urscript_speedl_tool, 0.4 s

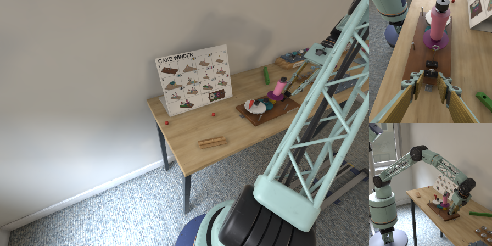R 626 536 768, -43 88 -21, -45 0 89, 38. Base. Camera 608, 0 73 68, 100 0 0

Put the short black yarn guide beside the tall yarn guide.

speedl(in_tool([-0.019, 0.000, 0.035, 0.00, 0.00, 0.00]), a=5)
rq_move(215)
set_base([0.000, 0.000, 0.000])
